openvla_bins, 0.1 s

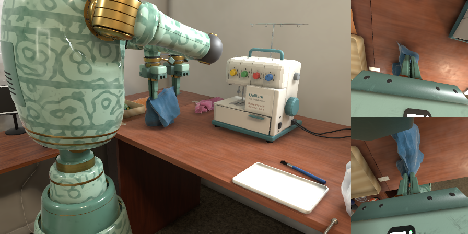R -89 -87 1157, 0 95 32, 71 22 -66, 6. L 2 -111 1238, 0 95 31, 72 22 -66, 2. Base. Camera 416, 0 -95 -31

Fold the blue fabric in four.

132 122 122 128 128 128 13 132 122 122 128 128 128 10 128 128 128
